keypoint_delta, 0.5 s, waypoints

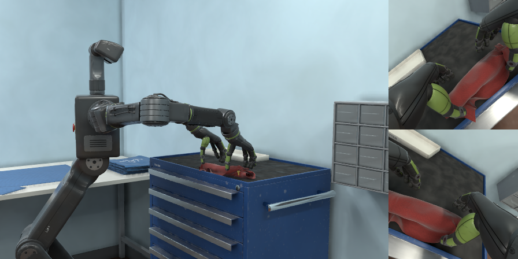R 162 300 1640, -11 98 16, 82 0 57, 78, tips 15 3 125, 21 95 126, 4 96 125, -13 96 121, -28 96 106. L 78 297 1746, 7 98 -17, -92 0 -39, 75, tips 15 -1 125, 21 -92 126, 4 -91 126, -12 -91 122, -27 -89 109. Base. Camera 343, 0 10 100, 100 0 0

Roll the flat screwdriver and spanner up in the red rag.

R499526500497500497503500503t500496499i500500499m500499500r500500500l500500500 L498527500504500501495501499t500499500m500500499r500502500l499499500 B500500500
